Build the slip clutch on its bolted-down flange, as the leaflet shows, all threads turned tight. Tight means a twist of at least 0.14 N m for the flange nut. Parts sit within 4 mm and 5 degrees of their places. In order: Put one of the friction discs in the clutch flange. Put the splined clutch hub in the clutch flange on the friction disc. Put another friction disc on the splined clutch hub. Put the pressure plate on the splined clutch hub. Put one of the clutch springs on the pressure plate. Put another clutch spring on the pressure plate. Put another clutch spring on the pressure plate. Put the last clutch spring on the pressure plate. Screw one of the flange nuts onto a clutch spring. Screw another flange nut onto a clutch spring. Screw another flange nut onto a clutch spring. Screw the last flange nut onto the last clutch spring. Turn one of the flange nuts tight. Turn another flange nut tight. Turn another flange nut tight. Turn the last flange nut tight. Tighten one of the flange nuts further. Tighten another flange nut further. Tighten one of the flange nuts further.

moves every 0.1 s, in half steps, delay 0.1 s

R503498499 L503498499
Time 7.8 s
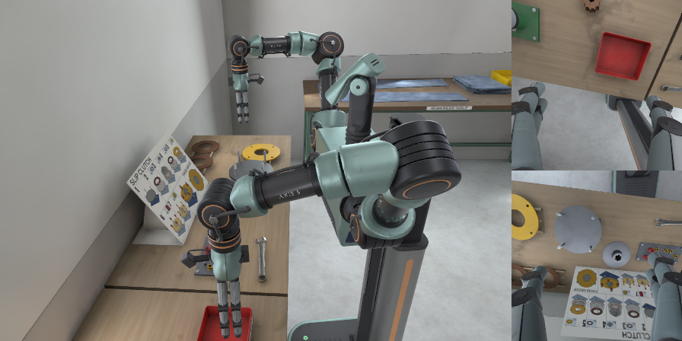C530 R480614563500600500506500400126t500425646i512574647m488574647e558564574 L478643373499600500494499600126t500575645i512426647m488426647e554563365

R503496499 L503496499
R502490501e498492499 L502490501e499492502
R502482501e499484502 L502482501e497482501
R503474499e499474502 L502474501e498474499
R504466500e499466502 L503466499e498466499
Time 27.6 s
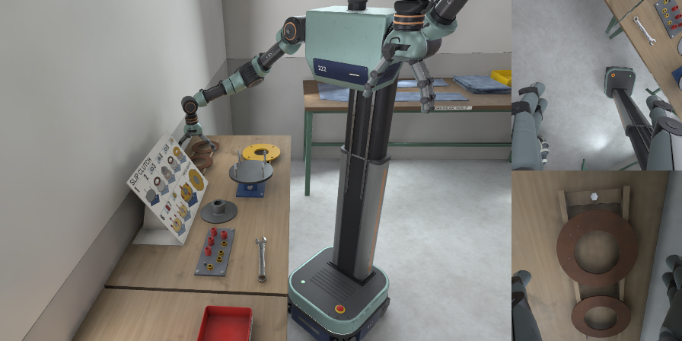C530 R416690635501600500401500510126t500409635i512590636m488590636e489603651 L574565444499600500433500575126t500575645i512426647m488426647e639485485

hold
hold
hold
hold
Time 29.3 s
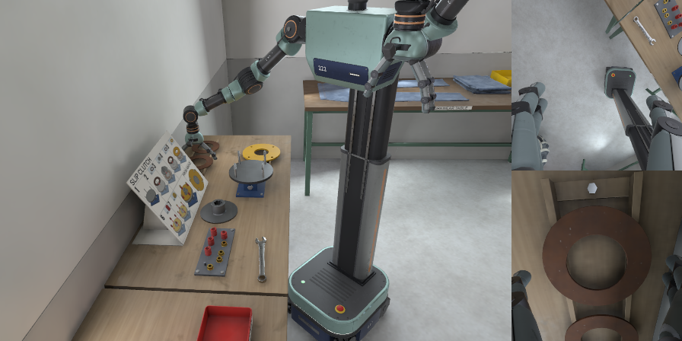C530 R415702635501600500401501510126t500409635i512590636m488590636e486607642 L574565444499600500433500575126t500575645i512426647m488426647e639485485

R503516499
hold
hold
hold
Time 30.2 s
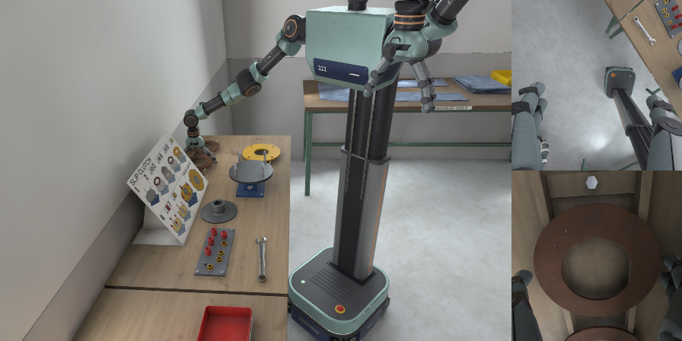C530 R415705635501600500401501510126t500412637i512586639m488586639e485608637 L574565444499600500433499575126t500575645i512426647m488426647e639485485

Rt500510507i500488506m500488506
Rt500501500i500500499m500500499
Rt500504501i500499500m500499500
R502490501t500506502
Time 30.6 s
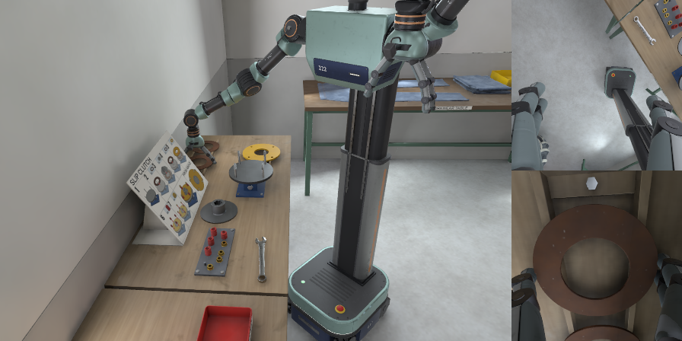C530 R416705635501600500401501510126t500415640i512581642m488581642e485608637 L574565444499600500433499575126t500575645i512426647m488426647e639485485

R500470500t500507503i500496502m500496502
R505450498m500495503
R516432490i500495503
R530420482
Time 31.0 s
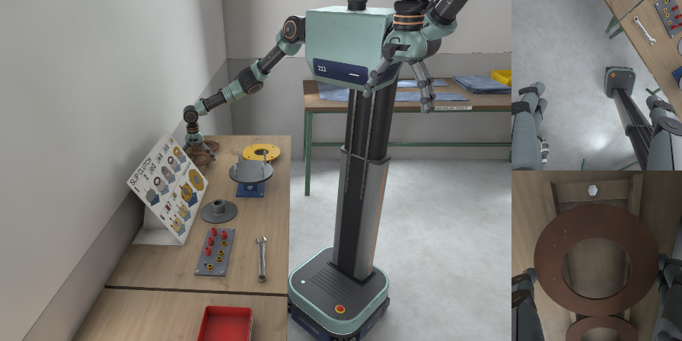C530 R416698635500600500401500510126t500417640i512581642m488582642e487607643 L574565444500600500433500575126t500575645i512426647m488426647e639485485

R545422469m500495502
R559426456
R569428445
R573430441
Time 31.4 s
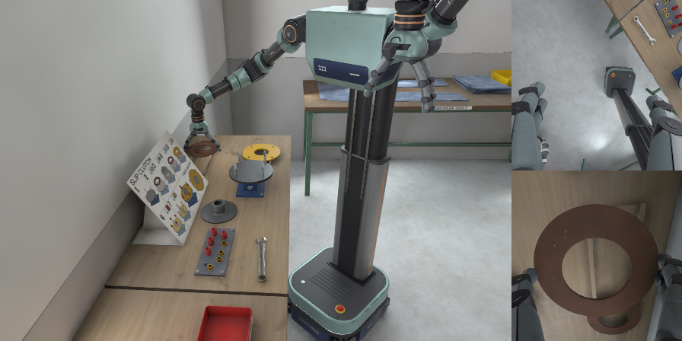C530 R426683627500600501401500510126t500417640i512581643m488581642e493600660 L574565444499600500433500575126t500575645i512426647m488426647e639485485

R578434436
R582444436
R587456432
R590468429
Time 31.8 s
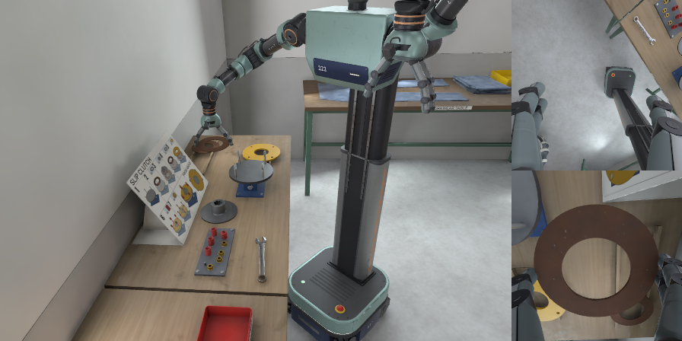C530 R443670614500600501400500510126t500417640i512581643m488581642e493587670 L574565444499600500433500575126t500575645i512426647m488426647e639485485

R592480426
R590492429
R593496429
R594498427
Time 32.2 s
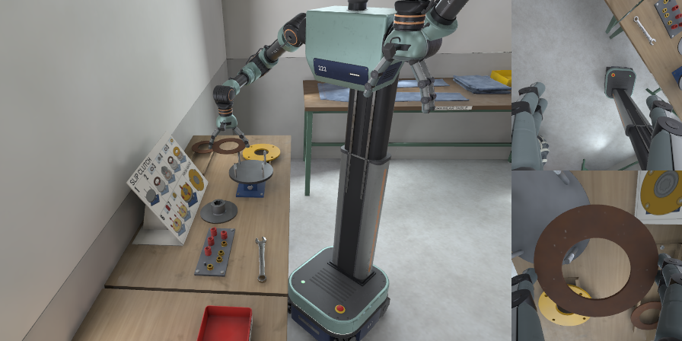C530 R462667599500600500401500510126t500417640i512581643m488581642e500596668 L574565444499600500433500575126t500575645i512426647m488426647e639485485

R589498431
R582498436
R563504451
R537514472
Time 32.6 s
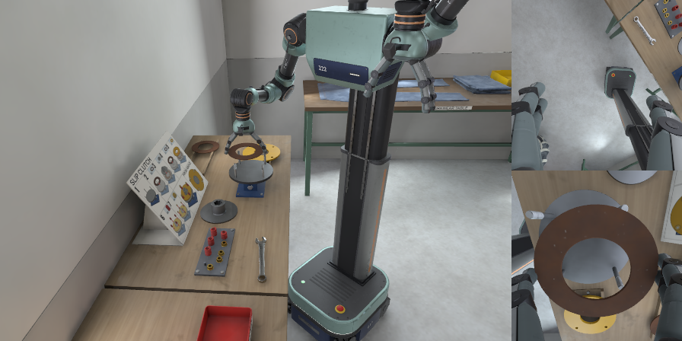C530 R480667585500600500401500510126t500417640i512581643m488581642e521620652 L574565444499600500433500575126t500575645i512426647m488426647e639485485

R517516489
R505508498
hold
Rt500506503i500496501
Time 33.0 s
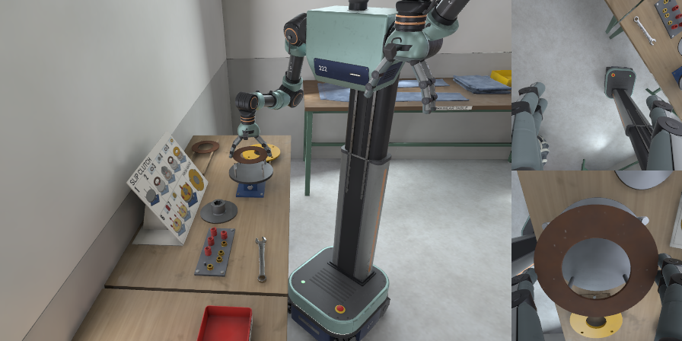C530 R483670582500600500401500510126t500417640i512581643m488581642e531626644 L574565444499600500433499575126t500575645i512426647m488426647e639485485

hold
hold
hold
R503500504
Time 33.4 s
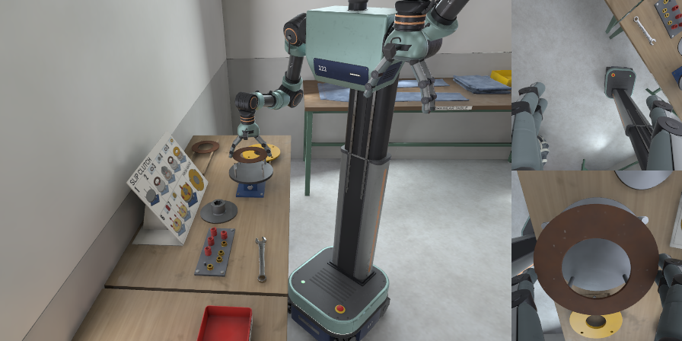C530 R483669582500600500401500510126t500417640i512581642m488581642e531626644 L574565444499600500433499575126t500575645i512426647m488426647e639485485

hold
hold
hold
hold
R500504500
